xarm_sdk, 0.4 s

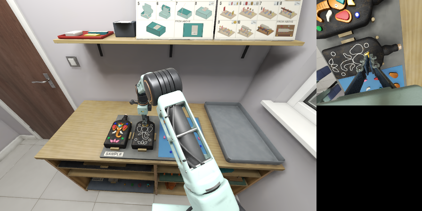R 570 264 100, -1 1 -100, 100 0 -1, 5. Base. Camera 5 139 734, 77 4 -64, 5 -100 0
arm.set_servo_cartesian([570.0, 264.3, 99.6, -179.7, -0.7, 89.9])
arm.set_gripper_position(29)
base.move(0.0, 0.0, 0.0)

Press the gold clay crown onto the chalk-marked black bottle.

arm.set_servo_cartesian([570.0, 264.3, 101.8, -179.7, -0.7, 89.9])
arm.set_gripper_position(37)
